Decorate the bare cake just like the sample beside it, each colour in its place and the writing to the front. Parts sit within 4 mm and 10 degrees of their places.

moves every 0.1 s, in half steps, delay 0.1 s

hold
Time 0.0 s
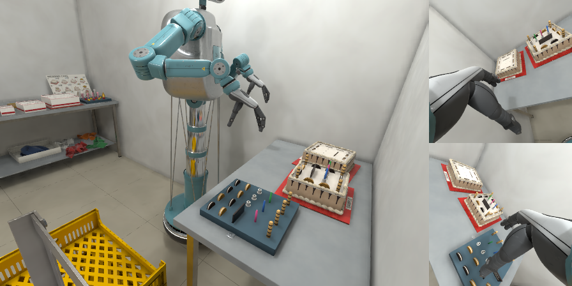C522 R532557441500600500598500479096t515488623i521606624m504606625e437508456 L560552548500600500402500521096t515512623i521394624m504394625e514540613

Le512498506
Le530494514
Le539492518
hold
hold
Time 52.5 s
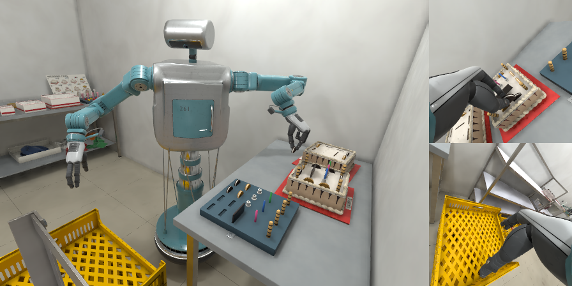C522 R373616432500600500520500402096t515488623i521606624m504606625e354568526 L598582463499600500422499563000t516464624i516445626m506455563e608529544

L583492580500502498500e463538621
L582492582e455540610
L580494583500502500500e448536600
L576498585e445528586
L575504588502502500500e446520578
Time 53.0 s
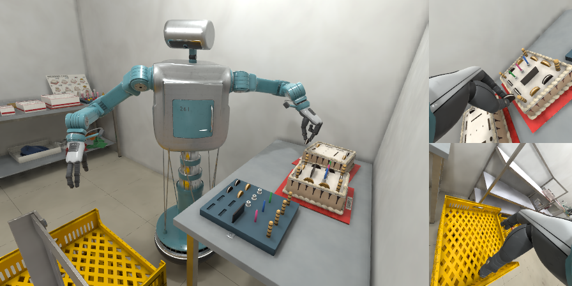C522 R373616432500600500520500402096t515488623i521606624m504606625e354568526 L619580486500600500423500564000t516464624i516445626m506455563e596538573

L575508588e449512565
R500500500 L573510588e451514554
L569518589500502500500
L565526588
L558542583502502498500
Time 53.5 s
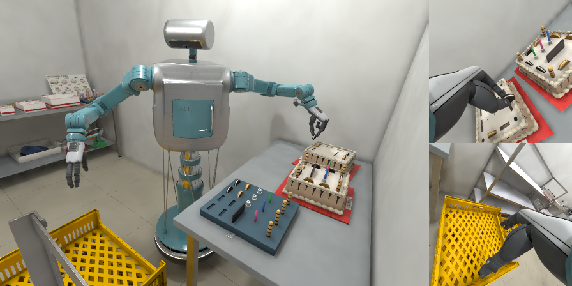C522 R373616432500600500520500402096t515488623i521606624m504606625e354568526 L637585509500600500424500565000t516464624i516445626m506455563e583541587

L551552573e472512521
L537560555e480520511
L524562536500500500500e487520505
L513554520e496516499
L506542509e498512498
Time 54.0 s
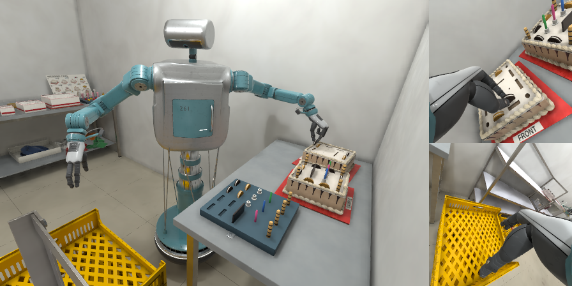C522 R373616432500600500520500402096t515488623i521606624m504606625e354568526 L645600520500600500425500566000t516464624i516445626m506455563e578545589

L500526502e501510496
L500512500
hold
hold
hold
L500502500500502500500
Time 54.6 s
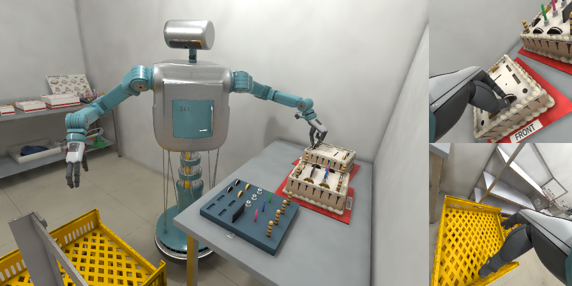C522 R373616432500600500520500402096t515488623i521606624m504606625e354568526 L645603520500600500425500566000t516464624i516445626m506455563e578547589

L502506500500508500500
L503508497500508500500
L504510499500504500500
L500512500
L498512500
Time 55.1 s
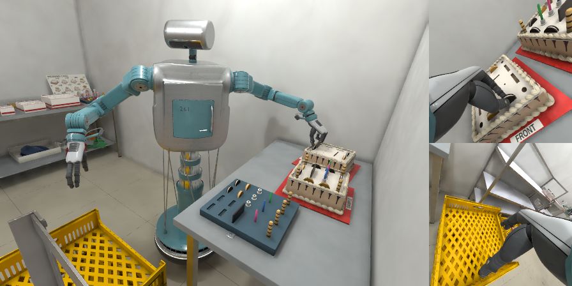C522 R373616432500600500520500402096t515488623i521606624m504606625e354568526 L645605520500600500428500569000t516464624i516445626m506455563e579547589

L500510500
L500508500
hold
hold
Lt501490497i502512496
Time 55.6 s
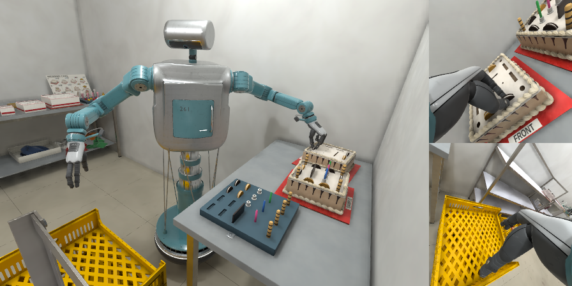C522 R373616432500600500520500402096t515488623i521606624m504606625e354568526 L645606520500600500428500569000t516464624i516445626m506455563e578547589

Lt501495498i501505498
L502500500t500501500i500499500
L502498500t500501500
L502494498t500501500i500498500
L502488498t500502500i499498500
L500474498t500504500i499496500
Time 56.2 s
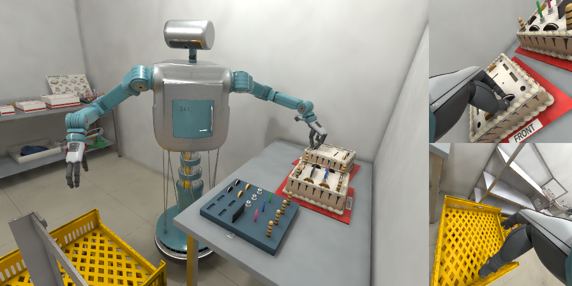C522 R373616432500600500520500402096t515488623i521606624m504606625e354568526 L645605520500600500428500569002t515466624i516443626m507455563e579547588

L497460495t500507500i499492499m500501505
L489446480500498500500t500505500i499493499m500501504e506488499
L481438461t500501500i500496499m500501508e509490496
L468442440500498500500m500500504e520488487
L454450424m500499504e528486479
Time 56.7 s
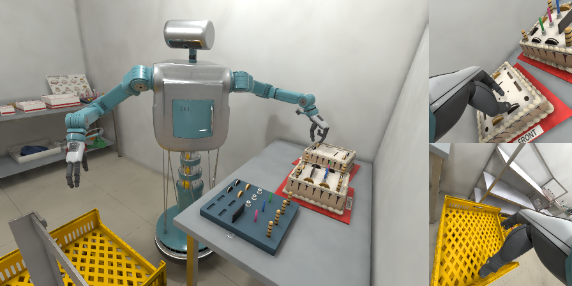C522 R373616432500600500520500402096t515488623i521606624m504606625e354568526 L642593514500600500427500568010t515471624i515436625m507456569e581543588

L446462416500498500500m500500502e534492470
L442472413500496500500m500500502e539490465
L438480413m500500502e543492455
L434484414500496502500m500500502e546492449
L430490415e548486440
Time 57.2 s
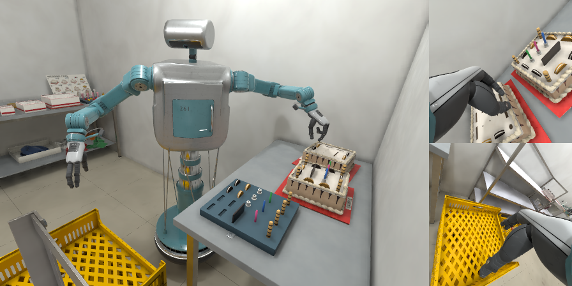C522 R373616432500600500520500402096t515488623i521606624m504606625e354568526 L625584489500600501425500566009t515470624i516436625m507456573e592541577

L426492418498496500500m499500502e548480432
L423496421e547480424
L419498424500496500500
L416500428500496500500
L415502433500496502500
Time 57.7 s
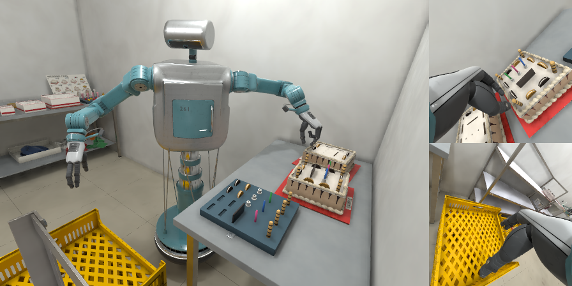C522 R373616432500600500520500402096t515488623i521606624m504606625e354568526 L607583470501600500423500564009t515470624i516436625m506456574e605534555

L412506436498496502500
L408508438500496500500
L407510441500496500500
L404514446e492462362
L403518450498496502500e478464364
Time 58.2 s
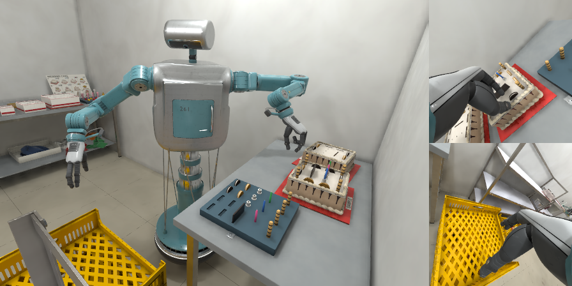C522 R373616432500600500520500402096t515488623i521606624m504606625e354568526 L583585454500600501421500561009t515470624i516436625m506456574e608524522

L404522454e464478367
L405530458500496500500
L403536462
L407548468
L414558472498498502500e436526406
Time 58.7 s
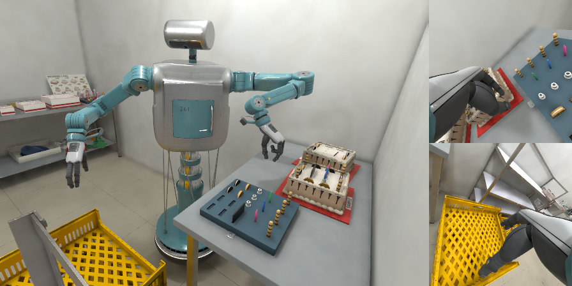C522 R373616432500600500520500402096t515488623i521606624m504606625e354568526 L557593443500600500419500559009t515470624i516436625m506456574e596523488

L430570479
L446576486500498500500
L465574491
L483568496
L494556499
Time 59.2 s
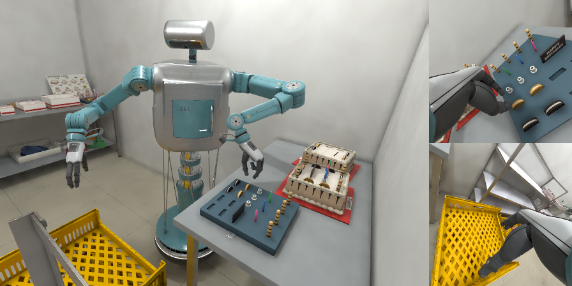C522 R373616432500600500520500402096t515488623i521606624m504606625e354568526 L542612438500600500418500557009t515470624i516436625m506456574e583535475

L498542500
L500524500e495508497
L502510500
hold
L500500500
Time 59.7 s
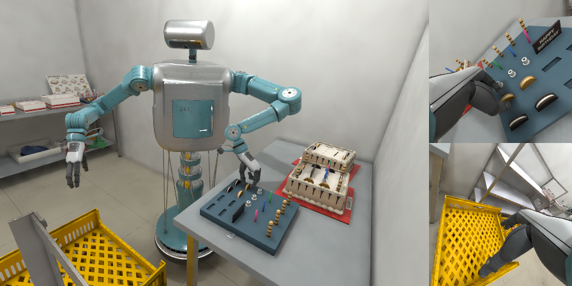C522 R373616432500600500520500402096t515488623i521606624m504606625e354568526 L542620438500600500418500557009t515470624i516436625m506456574e582538474

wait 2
Lt500495500i500503500
hold
Li500503500
Lt500496500i500504500
Lt500496500
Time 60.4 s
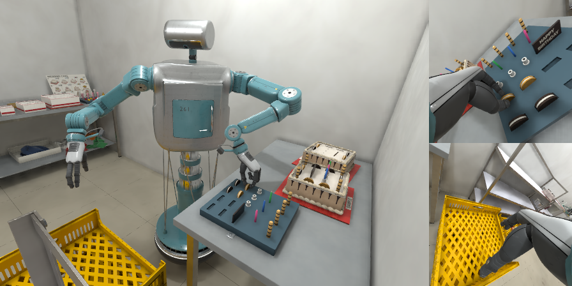C522 R373616432500600500520500402096t515488623i521606624m504606625e354568526 L542620438500600500418500557001t516465624i516440625m506456574e582538474

Lt499496500i500504500
Lt499495500i500504500
Lt500498499i500502499
Lt501494498i501505498m500500498
Lt502490496i502510496m501500497
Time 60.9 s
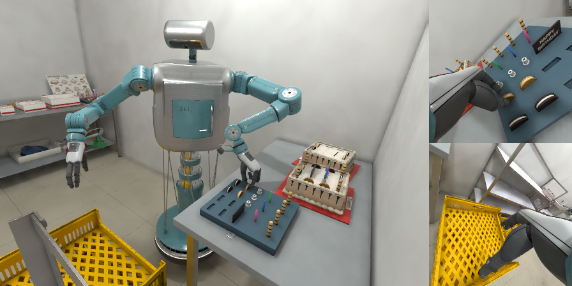C522 R373616432500600500520500402096t515488623i521606624m504606625e354568526 L542619438500600500418500557000t515462624i516442625m506456574e582538474

L500492500t502489496i502510496
L500476500t501489496i502511496m500500497
L502456502500496500500m500500497
L507438505500492500500i501510497m500500497
L517424511500488500500m500500497e522456516
